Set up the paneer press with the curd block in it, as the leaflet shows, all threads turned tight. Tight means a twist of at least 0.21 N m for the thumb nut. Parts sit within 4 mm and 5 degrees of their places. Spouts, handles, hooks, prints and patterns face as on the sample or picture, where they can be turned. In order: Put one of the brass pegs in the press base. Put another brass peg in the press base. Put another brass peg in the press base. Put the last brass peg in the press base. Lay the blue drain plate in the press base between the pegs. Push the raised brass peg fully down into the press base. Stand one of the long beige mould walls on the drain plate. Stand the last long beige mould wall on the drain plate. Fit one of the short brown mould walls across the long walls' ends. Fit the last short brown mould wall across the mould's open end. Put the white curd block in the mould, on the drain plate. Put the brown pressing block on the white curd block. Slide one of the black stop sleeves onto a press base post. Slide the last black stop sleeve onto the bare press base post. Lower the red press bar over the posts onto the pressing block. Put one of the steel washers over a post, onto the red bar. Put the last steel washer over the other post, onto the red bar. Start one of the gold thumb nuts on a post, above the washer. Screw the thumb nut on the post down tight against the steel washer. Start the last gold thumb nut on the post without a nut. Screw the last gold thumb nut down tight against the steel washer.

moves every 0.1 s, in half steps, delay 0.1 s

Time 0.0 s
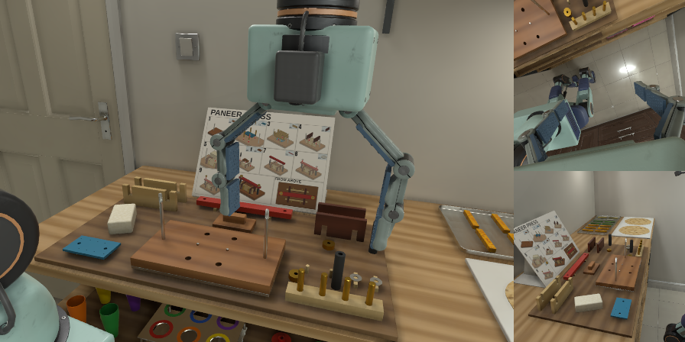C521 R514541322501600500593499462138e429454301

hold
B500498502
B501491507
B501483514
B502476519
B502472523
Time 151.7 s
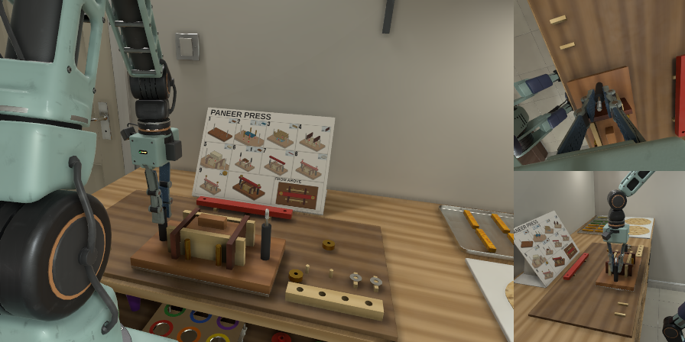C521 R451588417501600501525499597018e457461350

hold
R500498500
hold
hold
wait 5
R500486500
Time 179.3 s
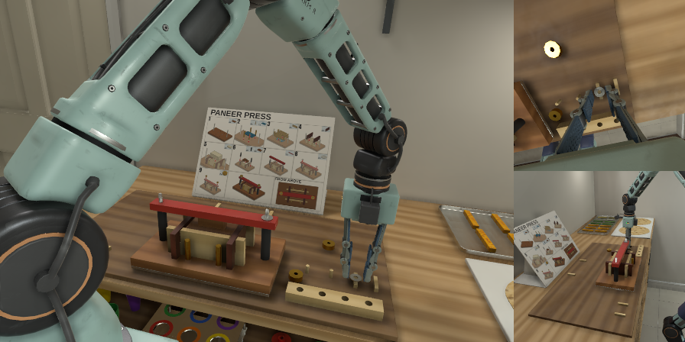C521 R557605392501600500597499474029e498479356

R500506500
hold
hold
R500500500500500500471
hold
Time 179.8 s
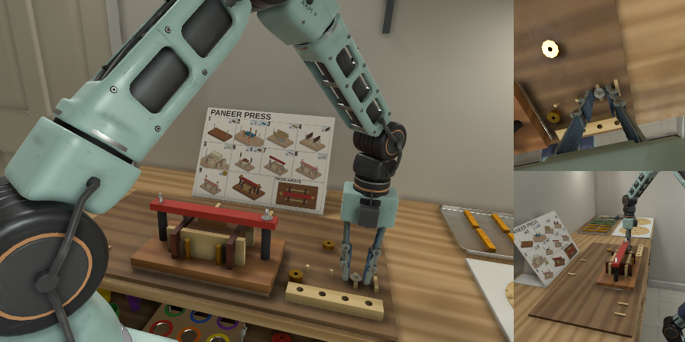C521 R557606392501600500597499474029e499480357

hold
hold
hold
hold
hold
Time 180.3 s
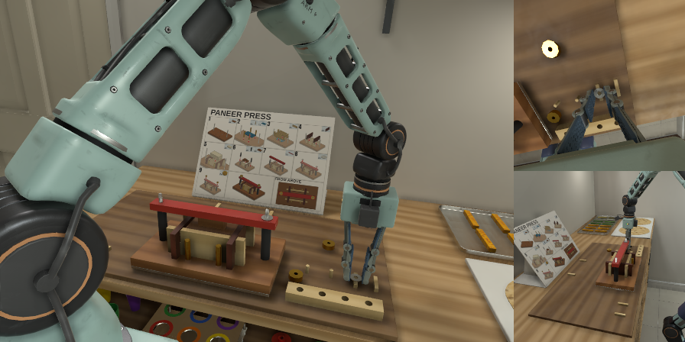C521 R557606392501600500597499474022e499480357

hold
R496488503
R489474503
R469452506
R451434511
R436418514
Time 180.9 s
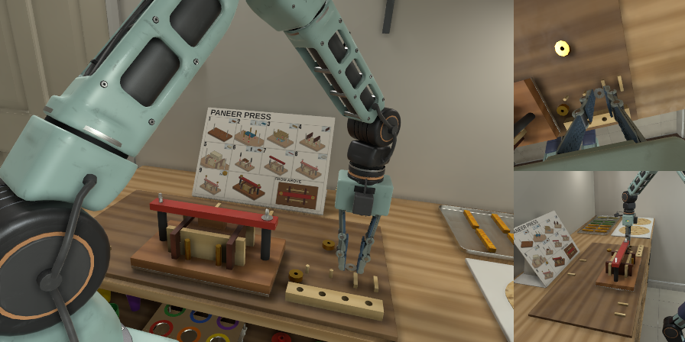C521 R552598393501600500597499474023e495476355

R428412516
R427408518
R425410517
R416422519
R406438523
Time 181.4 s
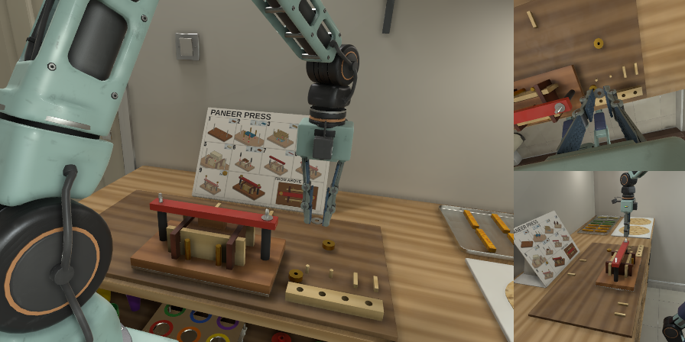C521 R532574397501600501597499474022e477463345

R397462525
R389482525
R385494525
R384500527
R384502527
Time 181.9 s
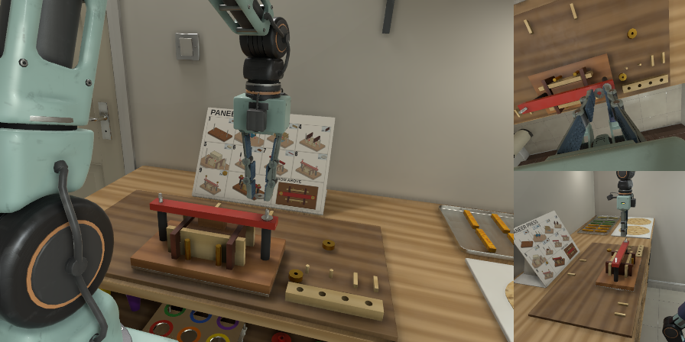C521 R502567404501600500597499474022e464457337

R386500528
R384498527
R387500526
R387502526
R391502526
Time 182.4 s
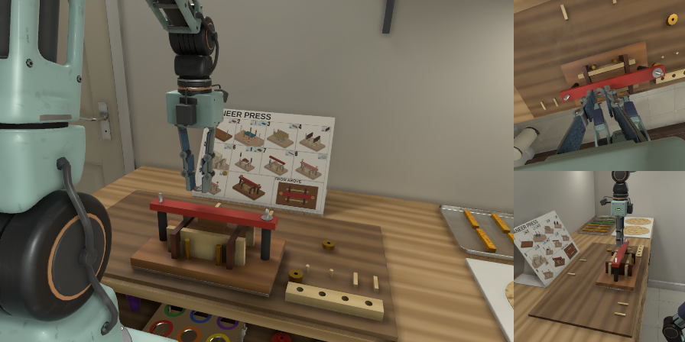C521 R471567412501600501597499474022e457456335

R409504522
R433506516
R461510509
R485514503
hold
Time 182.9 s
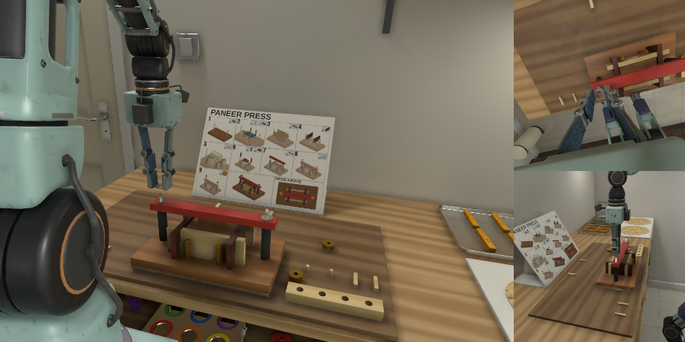C521 R452569417501600501597500474022e453457339

hold
R500500500
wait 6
R501502498
R501506498
R500510500
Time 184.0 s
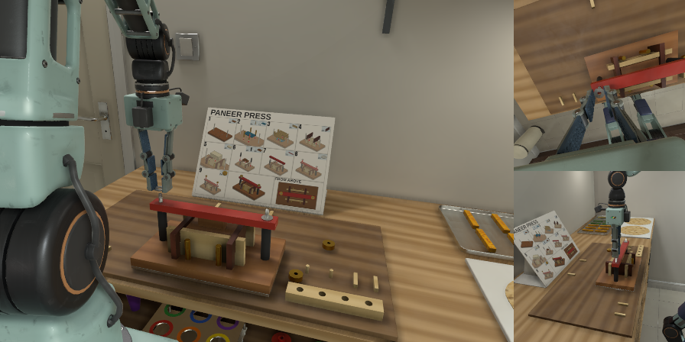C521 R452570416500600501597500474022e453457339

R500512500
R500510500
R500510500
R500510500
R500510500
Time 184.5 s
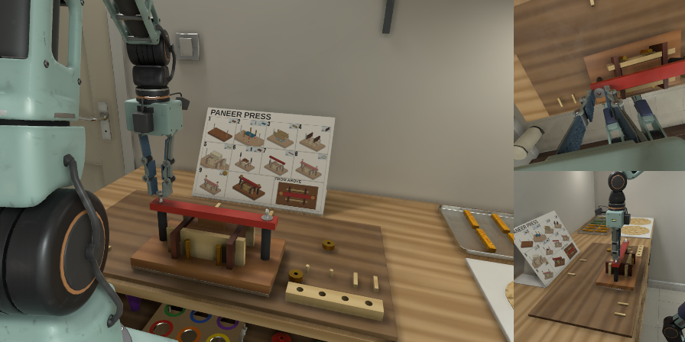C521 R452572416500600501597500474022e453457341

R500510500
R500510500
R500510500
R500508500
R500508500
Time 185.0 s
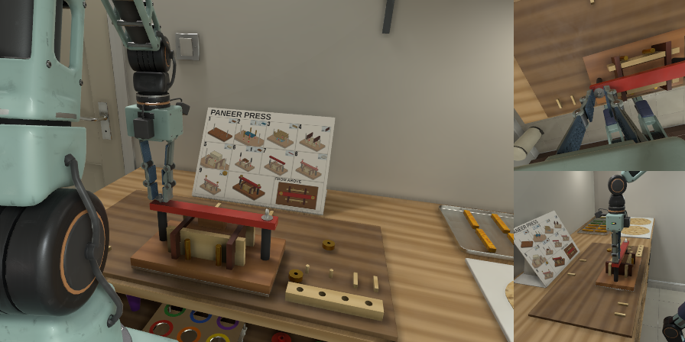C521 R452575416500600501597500474022e453458342

hold
R500502500
hold
hold
R500500500500500500510
R500498500500500500506
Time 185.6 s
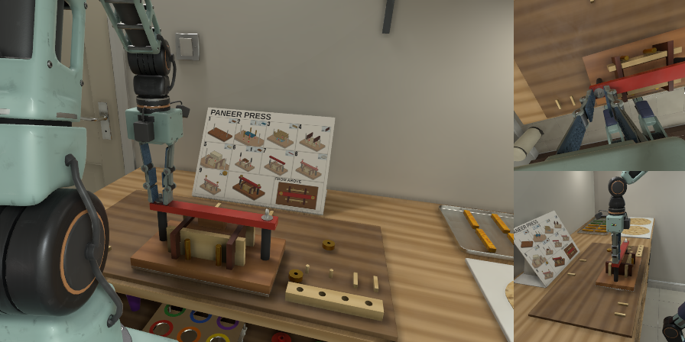C521 R452576416500600501597500474022e453458343

hold
hold
hold
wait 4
R500486500
R503470499500500500512
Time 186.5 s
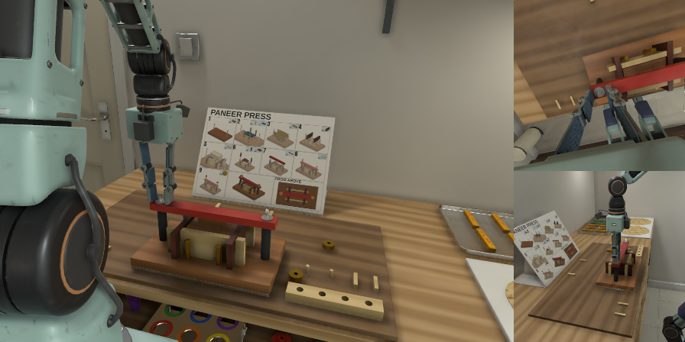C521 R452576416500600501597500474029e453458342

R509456496500504500500
R523454492500510500500
R554466483500522500500
R584482474498534499500
R603492468498542499500
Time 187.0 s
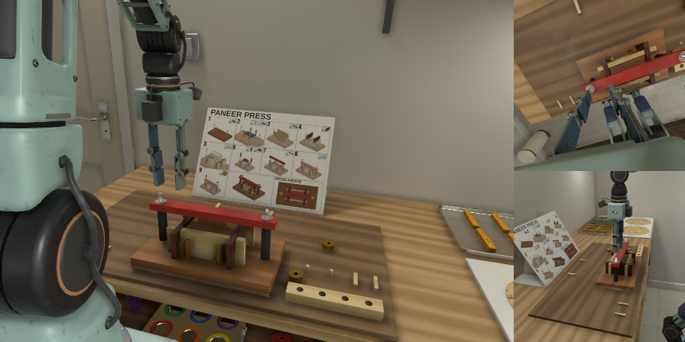C521 R460566414500600501593500462041e454456336

R612498464500544500500
R613500462500546500500
R612500464498546499500
R613500465498546499500
R613502465500546500500
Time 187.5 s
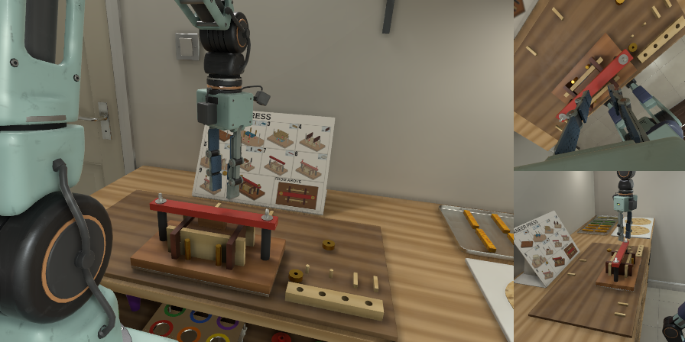C521 R491565404500600500569500427041e458455332

R613502465501546498500
R609506465499544497500
R595528471499538497500
R578554476499532497500
R551584484499520497500
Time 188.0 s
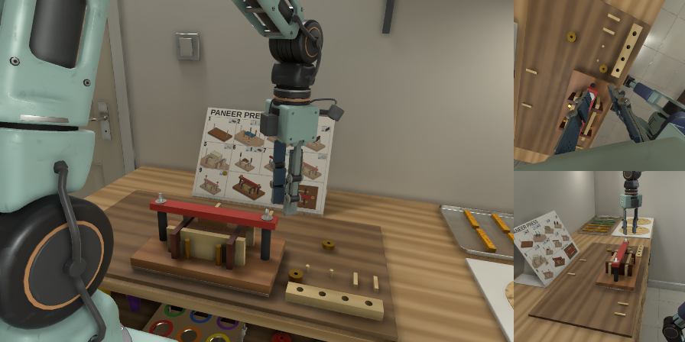C521 R520570394500600500534500406041e466457337

R526604493501510498500
R511610497501506498500e529532561
R505600498
R503572499
R503542499500502500500
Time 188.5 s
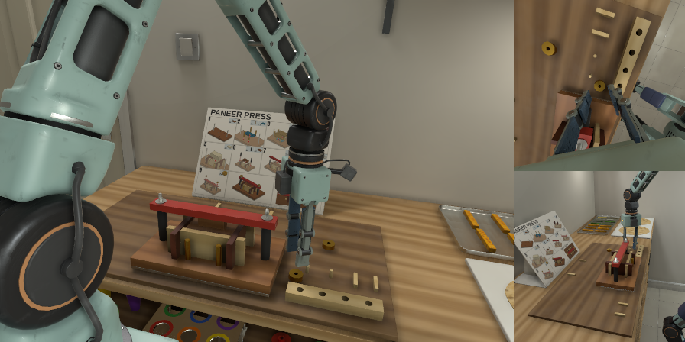C521 R526596393500600500526500404041e475465352

R500520500
R500506500
hold
hold
hold
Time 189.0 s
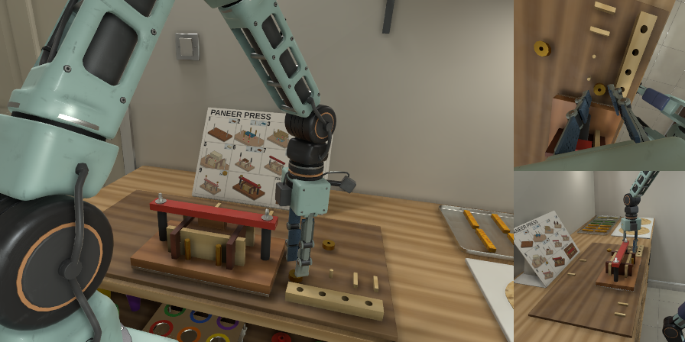C521 R526600393500600500525500403041e477467355

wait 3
R500514500
R500528500
R500532500
R500528500
R498518499501500498460
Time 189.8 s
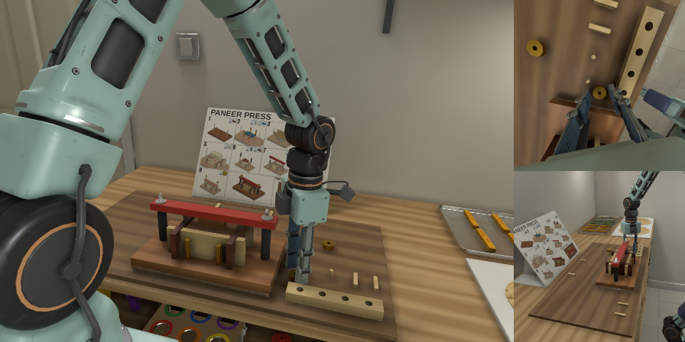C521 R526605393500600500525500403041e479469357

hold
R500500500
R502500501
hold
hold
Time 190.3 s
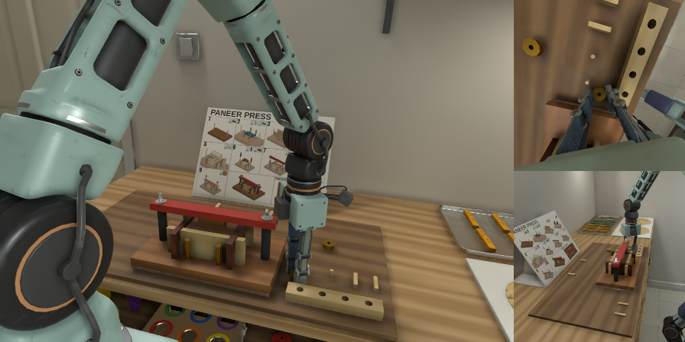C521 R526607392501600500525500403029e480470358

hold
hold
R500488500
R500470500
R500446500500498500500
R497426501500496500500
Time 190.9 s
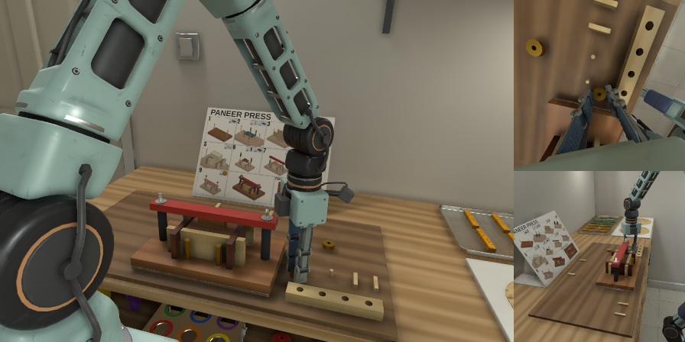C521 R526604392501600500525500403028e478469356

R497406501500492500500
R495394502499490502500
R494392503499486502500
R493398505497482501500
R487420507498470499500
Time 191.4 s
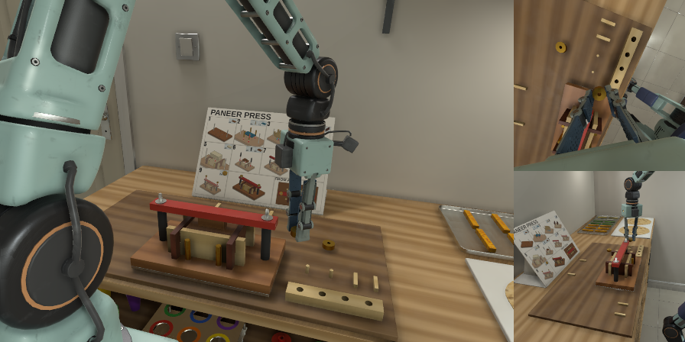C521 R525578393501600501533500406028e470460343

R481446510500456500500
R475474514499444502500
R471490516499436502500
R470500518500432500500
R469500515500432500500
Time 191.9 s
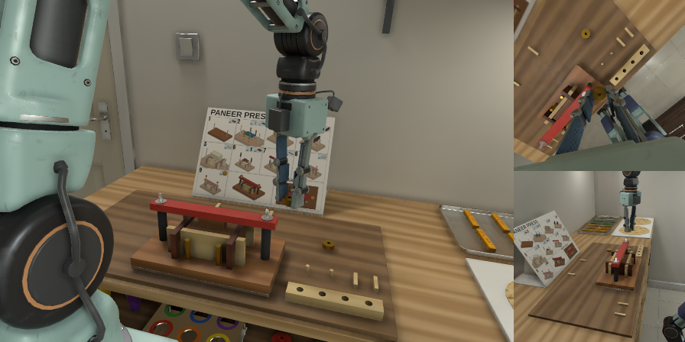C521 R519565396501600500571499429028e466457336

R469500515502434501500
R470500514502436501500
R476504512500448500500
R482506509500460500500
R490512506499478502500
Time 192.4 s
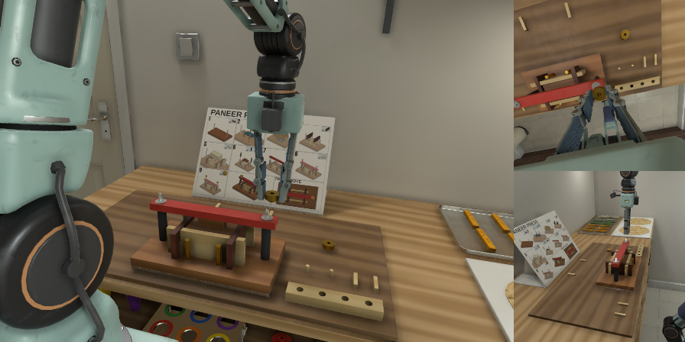C521 R511565400501600501598499481028e465456335

R496514503499492502500
R499510502500498500500
hold
hold
hold
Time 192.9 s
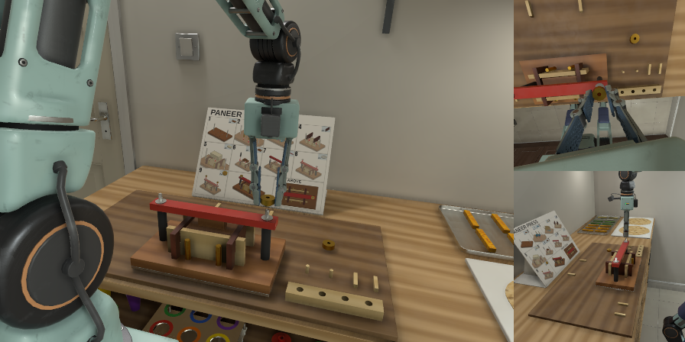C521 R510568401501600501600499492028e465457336

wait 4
R501502498
R501506498
R501510498
R501512498
R501510498
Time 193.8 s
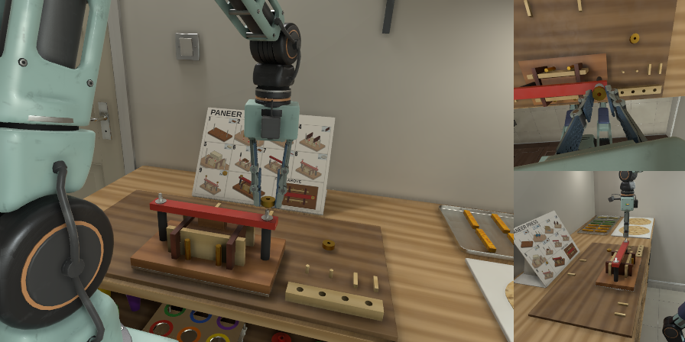C521 R510569401501600501600499492028e465457337

R500510500
R500510500
R500510500
R500508500
R500508500
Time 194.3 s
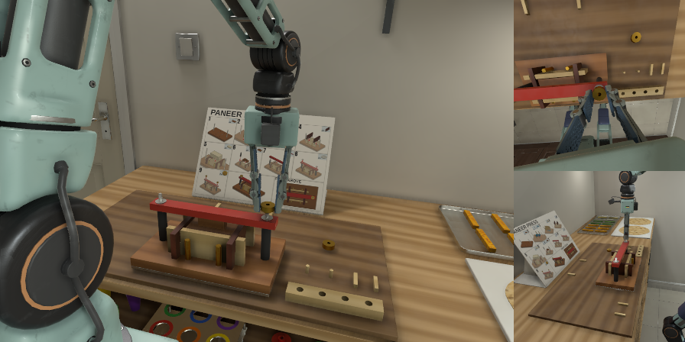C521 R510572400501600501600499492028e466457338

R500510500
R500510500
R500508500
R500500500
hold
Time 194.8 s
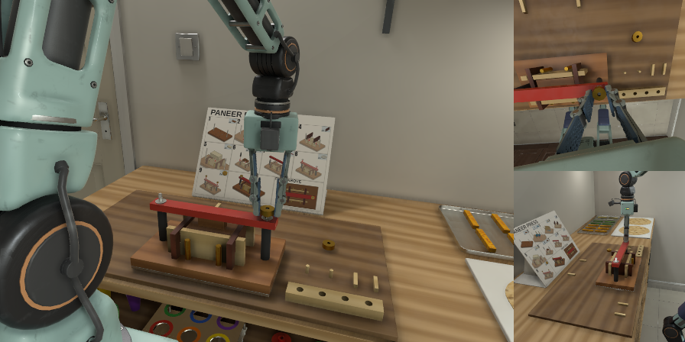C521 R510574400501600501600499492028e466458339

hold
hold
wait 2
R502500501500506500507
R502500501500516500500
R502500501500532500500
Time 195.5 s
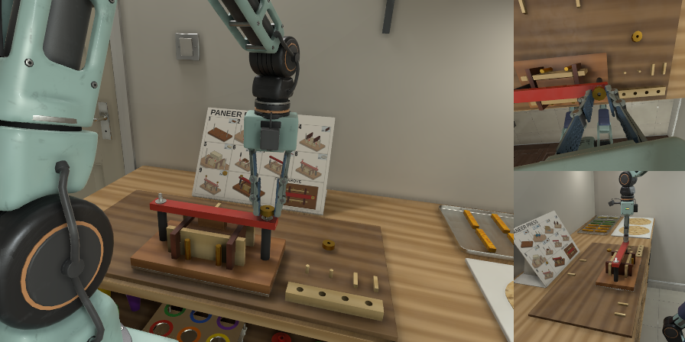C521 R510574400501600501600499490028e466458339

R502500501500550500500
R502500501500574500500
R502500501500592500500
R503500499500600500500
R503500499501602498500
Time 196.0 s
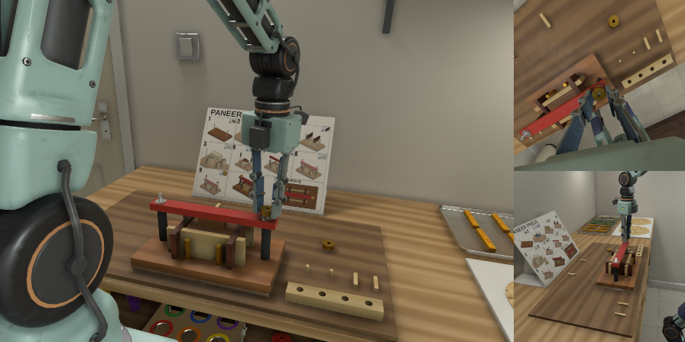C521 R510574400500600500579500439029e465458340

R503500499501602498500
R503500499500602500500
R503500499500602500500
R501500498500600500500
R501500498500602500500
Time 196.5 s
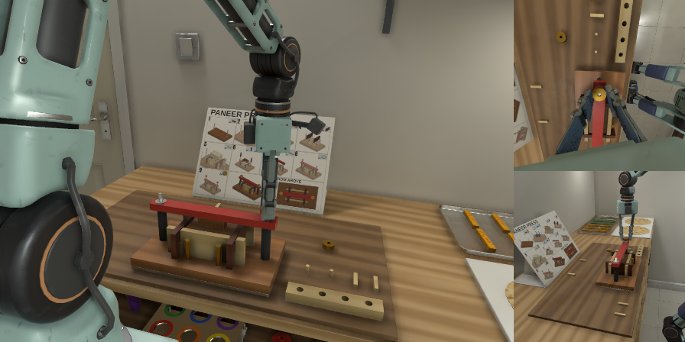C521 R510574401501600501495501400028e463458341

R501500498500602500500
R501500498500600500500
R501500498500600500500
R500500500500602500500
R500500500500602500500
